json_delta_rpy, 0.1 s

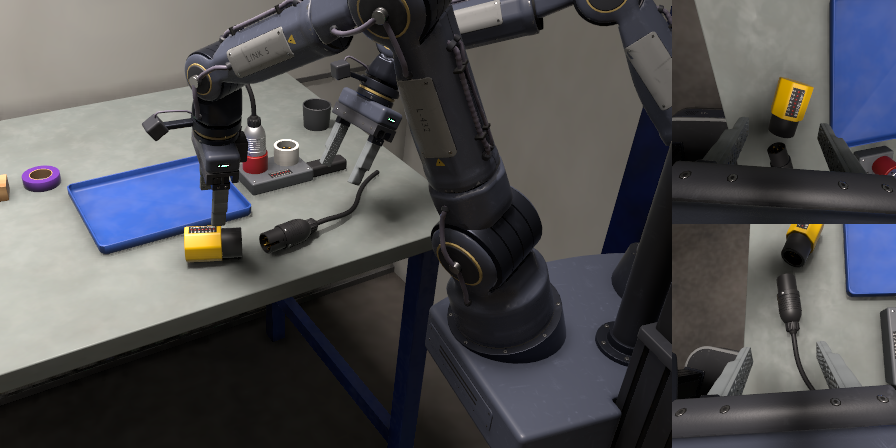R 393 278 123, -17 48 -86, 96 28 -4, 70. L 350 501 124, 15 6 -99, 99 0 15, 76. Camera -620 667 732, 78 -29 -55, -33 -94 4

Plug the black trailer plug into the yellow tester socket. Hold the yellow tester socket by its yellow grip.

{"right": {"position": {"x": -2.4, "y": 15.6, "z": -8.1}, "rotation": {"roll": -1.1, "pitch": 0.4, "yaw": 0.6}, "grip": 0.57}, "left": {"position": {"x": 6.7, "y": 4.1, "z": -6.8}, "rotation": {"roll": 2.9, "pitch": 1.9, "yaw": -2.3}}}
